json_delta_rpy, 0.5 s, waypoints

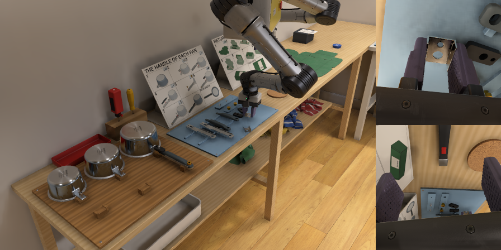R 29 -464 182, 1 14 -99, -100 6 0, 94. L -2 10 30, 0 0 -100, 99 -12 0, 28. Base. Camera -321 1497 865, 34 -79 -51, -93 -37 -4

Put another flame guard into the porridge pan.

{"right": {"position": {"x": 0.0, "y": 0.3, "z": 0.3}}, "left": {"position": {"x": 46.6, "y": 72.3, "z": 40.0}, "rotation": {"roll": -0.2, "pitch": 0.0, "yaw": -21.1}, "grip": 0.00}}
